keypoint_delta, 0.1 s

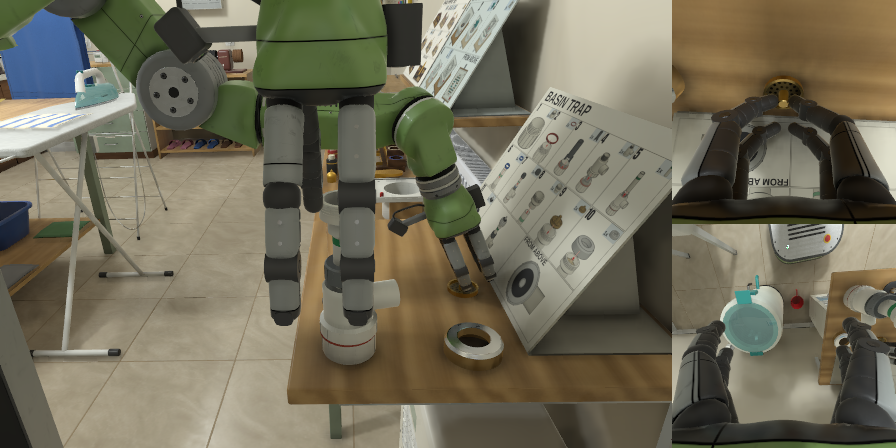R -8 129 278, 0 100 0, 5 0 100, 126, tips 18 -74 147, 18 74 147, -18 74 147, -18 -74 147. L 199 365 635, 38 93 0, -1 0 100, 10, tips 18 12 147, 18 -14 147, -18 -11 147, -18 13 146. Base. Camera 394, -1 40 92, 100 3 0

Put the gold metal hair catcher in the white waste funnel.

R500500500 L500500500500500490500500510t500496499i500505498m500503498r500496499 B500500500
